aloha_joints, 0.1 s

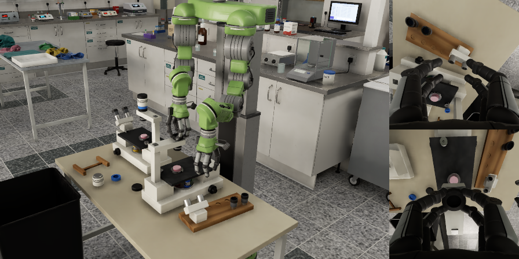R joints -50 5 65 44 119 146 81, 400 173 313, 5 0 -100, 0 100 0, 24, tips 20 -19 145, 18 20 145, -18 19 146, -18 -20 145. L joints 30 -21 67 66 122 145 -67, 413 389 244, 0 0 -100, 94 35 0, 45, tips 18 31 147, 18 -30 147, -18 -31 147, -18 31 147. Torso joints 800. Base. Camera 1279 1379 976, -58 -72 -39, -78 62 2
[0.520, -0.371, 1.169, 1.149, 2.126, 2.538, -1.176, 0.36, 0.018, 0.031, 0.147, 0.018, -0.030, 0.147, -0.018, -0.031, 0.147, -0.018, 0.031, 0.147, -0.880, 0.089, 1.132, 0.763, 2.080, 2.547, 1.414, 0.19, 0.020, -0.019, 0.145, 0.018, 0.020, 0.145, -0.018, 0.019, 0.146, -0.018, -0.020, 0.145, 0.800, 0.000, 0.000, 0.000]

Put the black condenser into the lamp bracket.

[0.520, -0.371, 1.169, 1.149, 2.126, 2.538, -1.176, 0.36, 0.018, 0.030, 0.147, 0.018, -0.030, 0.146, -0.018, -0.030, 0.147, -0.018, 0.030, 0.147, -0.878, 0.089, 1.117, 0.774, 2.090, 2.535, 1.422, 0.08, 0.019, -0.011, 0.142, 0.020, 0.007, 0.140, -0.017, 0.006, 0.140, -0.017, -0.007, 0.140, 0.800, 0.000, 0.000, 0.000]
